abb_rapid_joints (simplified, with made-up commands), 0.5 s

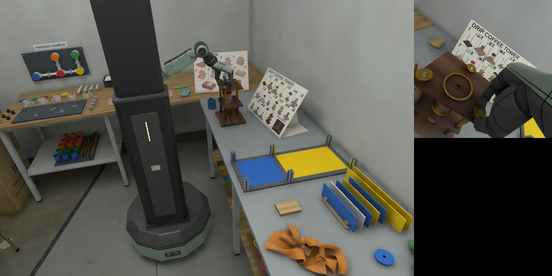R joints 93 -4 119 2 -77 -3, 87 -457 260, 0 0 -100, 1 -100 0, 10, tips 15 35 148, 24 75 150, 9 54 84, -13 50 74. Torso joints 837. Base. Camera -1389 -131 885, 83 -11 -54, -18 -98 -7
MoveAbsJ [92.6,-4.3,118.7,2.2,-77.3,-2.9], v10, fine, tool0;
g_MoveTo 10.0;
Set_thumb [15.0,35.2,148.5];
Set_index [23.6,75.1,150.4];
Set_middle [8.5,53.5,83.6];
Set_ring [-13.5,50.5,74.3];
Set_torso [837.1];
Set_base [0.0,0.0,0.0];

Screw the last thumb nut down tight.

MoveAbsJ [92.6,-4.3,118.7,2.2,-77.4,-2.8], v10, fine, tool0;
g_MoveTo 16.6;
Set_thumb [17.7,31.0,148.2];
Set_index [22.9,79.5,150.0];
Set_middle [8.5,53.5,83.2];
Set_ring [-13.4,50.5,74.0];
Set_base [0.1,0.0,0.0];
